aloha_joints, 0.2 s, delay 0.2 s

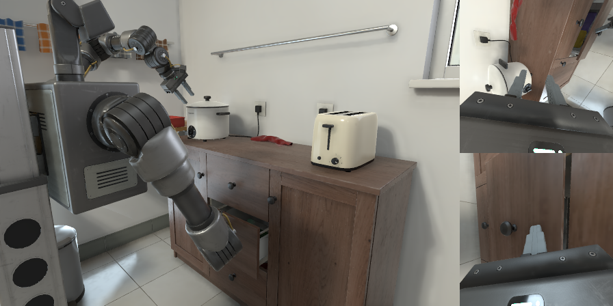R joints 27 12 -73 76 26 -32 -52, 590 0 499, 82 33 -46, 43 17 89, 0. L joints 136 29 -103 113 -75 -1 79, 578 178 1049, 67 -6 -74, -74 7 -67, 40. Torso joints 527. Base. Camera -224 -755 1080, 74 64 -23, 65 -76 -1
[2.374, 0.507, -1.790, 1.967, -1.317, -0.010, 1.378, 0.36, 0.464, 0.201, -1.272, 1.326, 0.446, -0.555, -0.915, 0.00, 0.527, 0.000, 0.000, 0.000]

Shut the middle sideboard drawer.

[2.373, 0.507, -1.791, 1.964, -1.316, -0.010, 1.375, 0.36, 0.505, 0.178, -1.240, 1.238, 0.384, -0.516, -0.874, 0.00, 0.527, 0.000, 0.000, 0.000]
